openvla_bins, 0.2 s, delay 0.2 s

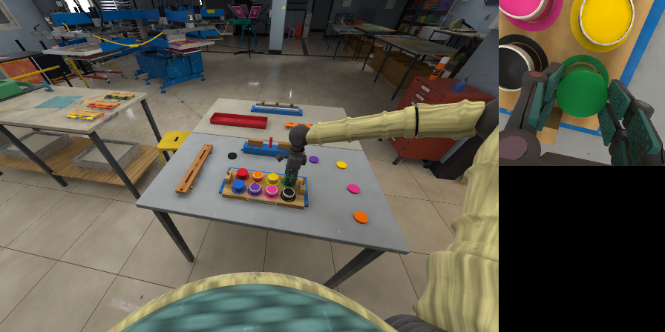R 197 51 833, 0 73 69, 18 -67 72, 53. Base. Head -4 43. Camera 680, 0 -73 -69

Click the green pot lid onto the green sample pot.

128 128 128 129 128 128 151 128 128 128 128 128
